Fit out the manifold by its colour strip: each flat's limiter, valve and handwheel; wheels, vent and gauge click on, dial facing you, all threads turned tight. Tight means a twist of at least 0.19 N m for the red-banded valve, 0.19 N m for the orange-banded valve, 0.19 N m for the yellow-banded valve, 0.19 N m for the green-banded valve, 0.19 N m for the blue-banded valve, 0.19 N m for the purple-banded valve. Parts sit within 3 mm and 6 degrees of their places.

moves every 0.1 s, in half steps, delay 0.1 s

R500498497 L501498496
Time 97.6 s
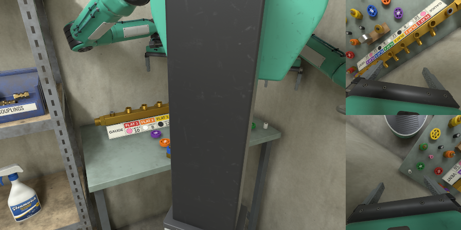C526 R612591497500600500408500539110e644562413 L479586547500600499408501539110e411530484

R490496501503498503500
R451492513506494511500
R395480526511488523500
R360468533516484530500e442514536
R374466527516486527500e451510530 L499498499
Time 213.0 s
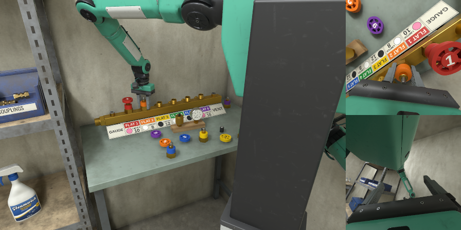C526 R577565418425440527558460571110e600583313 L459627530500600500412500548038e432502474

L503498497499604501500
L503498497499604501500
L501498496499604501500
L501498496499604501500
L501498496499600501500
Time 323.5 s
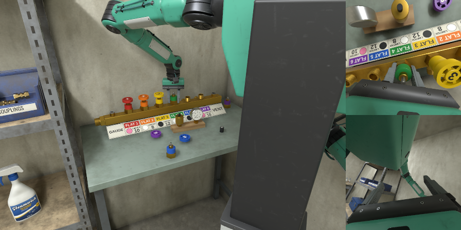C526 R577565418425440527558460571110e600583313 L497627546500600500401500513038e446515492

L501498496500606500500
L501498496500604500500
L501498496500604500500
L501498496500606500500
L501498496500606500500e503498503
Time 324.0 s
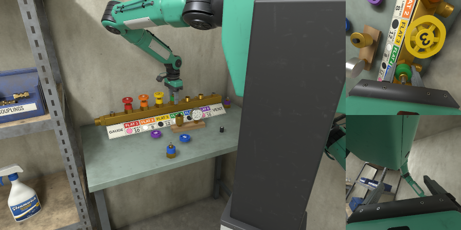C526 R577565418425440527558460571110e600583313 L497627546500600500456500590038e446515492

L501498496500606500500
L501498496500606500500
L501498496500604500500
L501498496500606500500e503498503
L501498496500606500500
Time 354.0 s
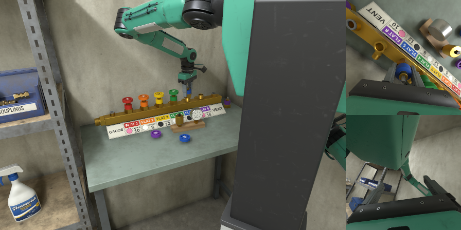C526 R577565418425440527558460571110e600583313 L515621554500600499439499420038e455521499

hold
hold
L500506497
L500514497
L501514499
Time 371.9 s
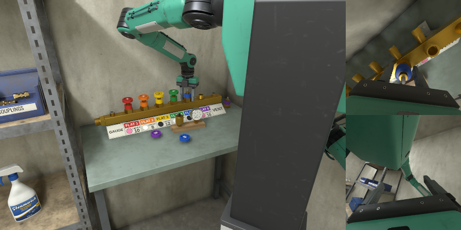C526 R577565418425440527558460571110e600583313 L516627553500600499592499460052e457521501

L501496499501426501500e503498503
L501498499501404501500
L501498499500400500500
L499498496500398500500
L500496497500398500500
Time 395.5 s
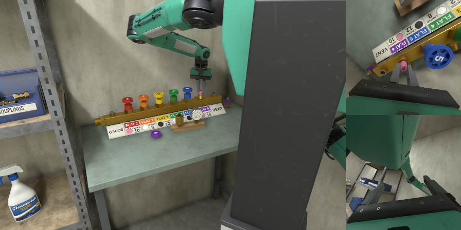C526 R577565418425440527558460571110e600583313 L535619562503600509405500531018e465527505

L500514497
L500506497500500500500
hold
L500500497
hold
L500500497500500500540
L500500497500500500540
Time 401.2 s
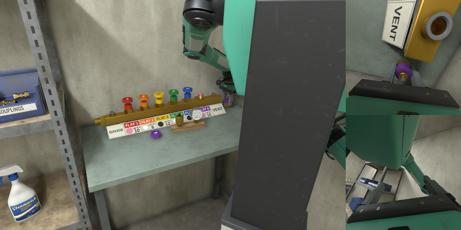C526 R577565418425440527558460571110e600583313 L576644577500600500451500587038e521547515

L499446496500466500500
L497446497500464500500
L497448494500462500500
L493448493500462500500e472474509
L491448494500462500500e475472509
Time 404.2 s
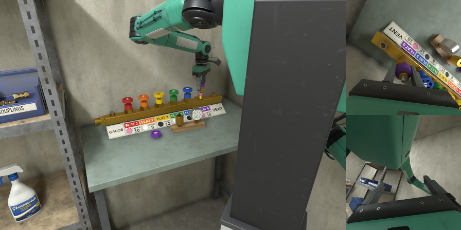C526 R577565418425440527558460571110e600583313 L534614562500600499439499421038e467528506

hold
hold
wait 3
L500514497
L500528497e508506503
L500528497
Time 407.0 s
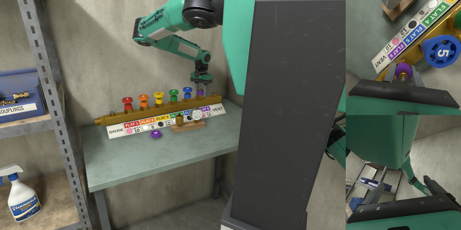C526 R577565418425440527558460571110e600582313 L535625562501600500414501551038e470530507

L499500496501610501500
L499500496501610501500
L499500496501610501500e503492506
L499500496501610501500
L499500496501610501500
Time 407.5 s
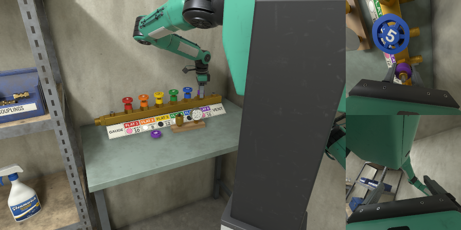C526 R577565418425440527558460571110e600583313 L535625562500600499509501600038e471528508

L499500496501608501500
L499500496501610501500e504494504
L500500497501610501500
L500500497500610500500
L500500497500610500500
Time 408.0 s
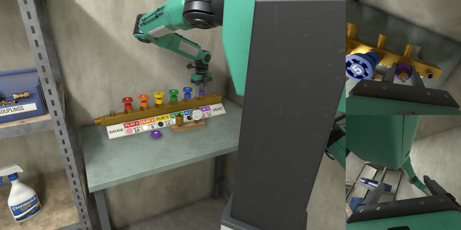C526 R577565418425440527558460571110e600583313 L535625561500600499590501544038e471527509

L500500497501610499500e504496504
L500500497501602499500
L500500497500564500500
hold
hold
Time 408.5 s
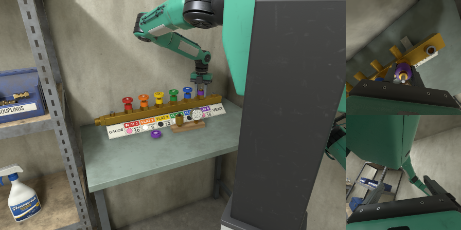C526 R577565418425440527558460571110e600582313 L534626561500600499591500458038e471526509

hold
L500496497500500500500
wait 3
L501498499500500500514
hold
hold
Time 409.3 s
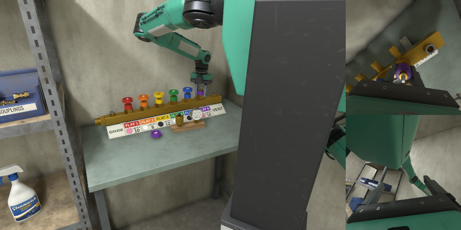C526 R577565418425440527558460571110e600582313 L534626561500600499590500457038e471526509

hold
hold
hold
L501498496500482500500
L501498496501442499500
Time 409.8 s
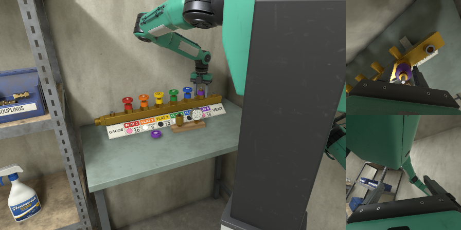C526 R577565418425440527558460571110e600582313 L534626562500600499590500457052e471526509

L501500496501408499500
L500500497500394500500
L500498497500392500500e501500501
L501496499500390500500
L501496499500392500500
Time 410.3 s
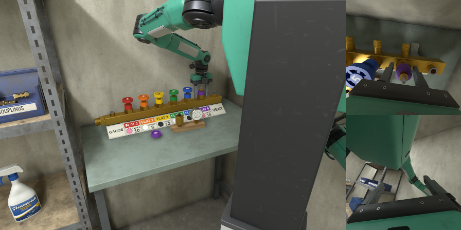C526 R577565418425440527558460571110e600583313 L534626562500600500590500543052e471527509

L501498496500392500500
L501498496500392500500
L500498497500394500500e503504500
L500498497500394500500
L500498497500392500500
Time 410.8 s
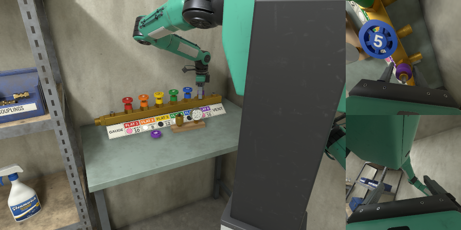C526 R577565418425440527558460571110e600582313 L535626561500600500522500598052e470529508

L500498497500392500500
L501496499500392500500e501502501
L501496496500394500500
L500496497500394500500
L500498497500392500500
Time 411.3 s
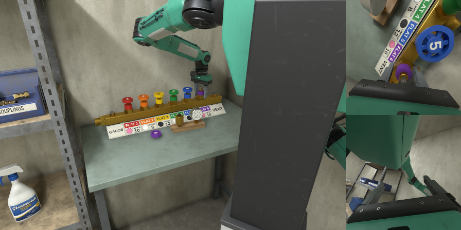C526 R577565418425440527558460571110e600583313 L534626561500600500423500564052e470530508

L501498499500390500500
L503498497500392500500e503502500
L500498497500392500500
L500496497500394500500
L500498497500392500500
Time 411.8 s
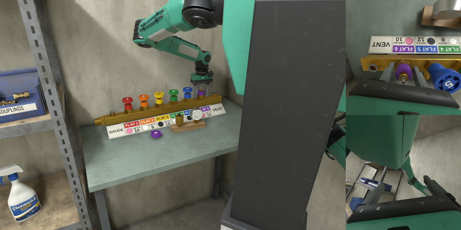C526 R577565418425440527558460571110e600582313 L534626562500600499405500468052e470532507

L500498497500392500500
L500498497500394500500e500502500
L500496497501392501500
L501496499501392501500
L501498496501410499500
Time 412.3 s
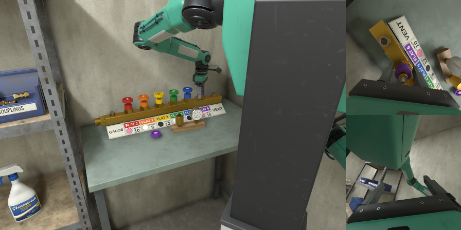C526 R577565418425440527558460571110e600583313 L535626562500600499476499403052e470533506

L501498496501452499500
L500496497500484500500
hold
hold
L501498499500502500476
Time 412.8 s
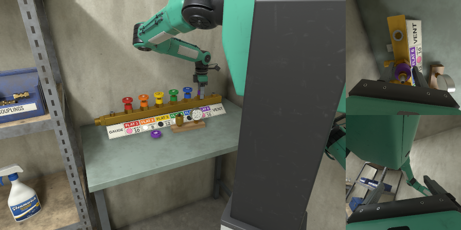C526 R577565418425440527558460571110e600583313 L534626561500600499509499400052e469535505

hold
hold
hold
L501498496500516500500
L501498496500558500500e503494503
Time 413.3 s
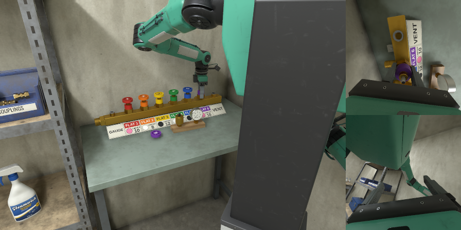C526 R577565418425440527558460571110e600583313 L535626562500600499507499400038e470535505

L501498496500594500500
L501498496500606500500
L501498496500606500500e501492504
L501498496500608500500
L501498496500608500500
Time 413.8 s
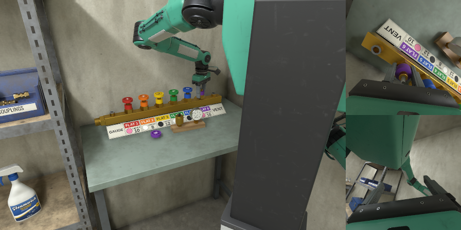C526 R577565418425440527558460571110e600582313 L535626562500600499428500431038e470533506

L501498496500608500500
L501498496500608500500e503492506
L501498496500608500500
L501498496500608500500
L501498496500608500500
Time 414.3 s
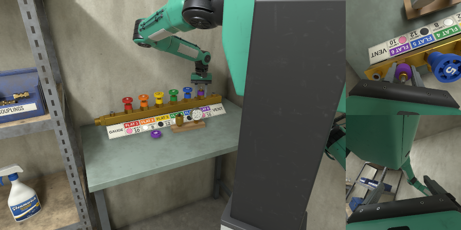C526 R577565418425440527558460571110e600583313 L535626562500600500403500524038e470531507

L501498496500608500500e504492504
L501498496500608500500
L501498496500608500500
L501498496500608500500
L501498496500608500500e504496504
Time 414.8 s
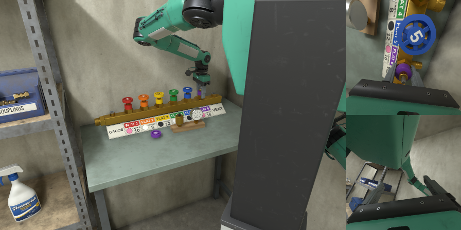C526 R577565418425440527558460571110e600582313 L535626562500600500459501591038e470530508

L501498496500610500500
L501498496500608500500
L501498496500608500500e504496504
L501498496500608500500
L501498496500608500500
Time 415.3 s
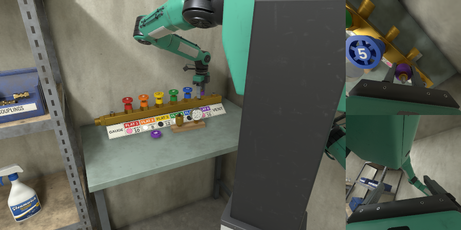C526 R577565418425440527558460571110e600582313 L534626562500600499555500583038e471529508

L501498496500608500500e504496504
L501498499500608500500
L501498499500608500500
L501498499500608500500e504494504
L501498499500592500500
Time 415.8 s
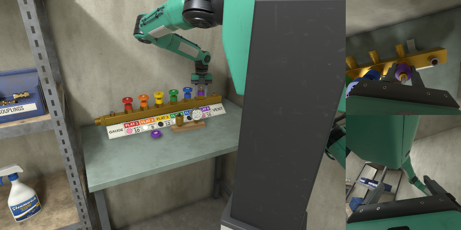C526 R577565418425440527558460571110e600582313 L534626562500600499599500488038e471528509

L501498499500550500500
L501498499500516500500
hold
hold
L501498499500500500514
hold
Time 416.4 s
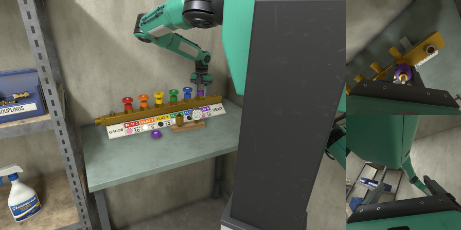C526 R577565418425440527558460571110e600582313 L534626562500600499590500457038e472527509

hold
hold
L500496494500482500500
L500496494500442500500
L500496497501408501500
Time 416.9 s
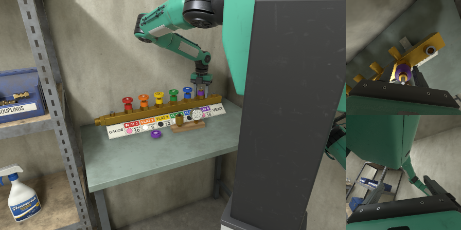C526 R577565418425440527558460571110e600582313 L535626562500600499592500461052e472527509

L501498499501394501500e499500499
L501498499500392500500
L501496499500392500500
L500498497500392500500
L500498497500392500500e501504499
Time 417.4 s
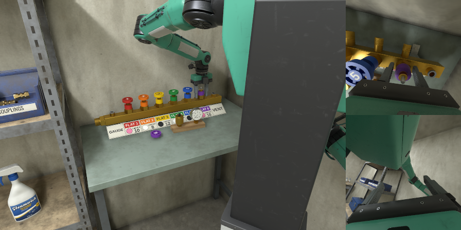C526 R577565418425440527558460571110e600583313 L535626562500600499586500552052e471528509

L500498497501392501500
L501496499501394501500
L501498496500394500500e499504499
L500498497500392500500
L500496497500392500500
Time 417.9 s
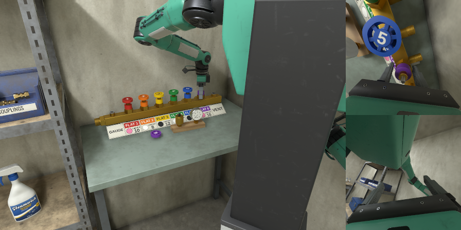C526 R577565418425440527558460571110e600582313 L535626562500600499513501599052e471529508

L500498497500392500500
L500498497501392499500e500502500
L501496496501392499500
L500496497500392500500
L501498499500392500500
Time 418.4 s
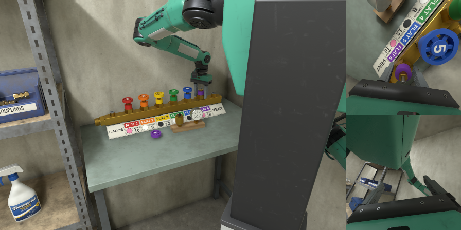C526 R577565418425440527558460571110e600583313 L534626562500600500423500563052e470530507

L501498499500392500500
L500496497500392500500e501504499
L501498496500392500500
L501498496500392500500
L500498497500392500500e500504500
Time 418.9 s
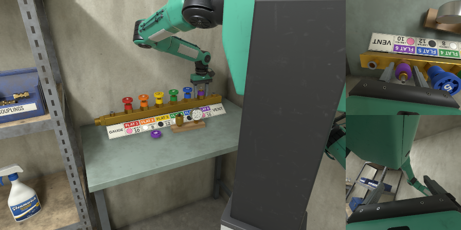C526 R577565418425440527558460571110e600582313 L535626562500600499409500459052e470532507

L500496500500392500500
L501496499500392500500
L501498496501392501500
L500498494501408501500
L500496497501450499500
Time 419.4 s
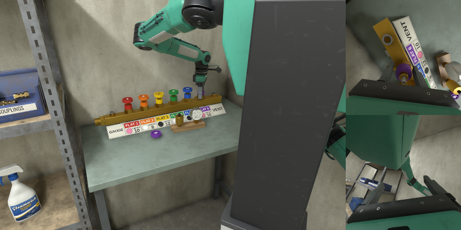C526 R577565418425440527558460571110e600583313 L535626562500600499486499401052e470534506

hold
L501498499
hold
hold
L500498497500500500476
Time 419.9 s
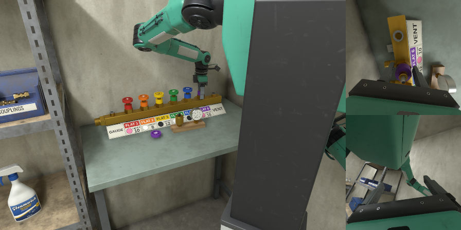C526 R577565418425440527558460571110e600583313 L535626562500600500508500400052e470535505

hold
hold
hold
L500496497500504500500
L500496497500536500500e503492506
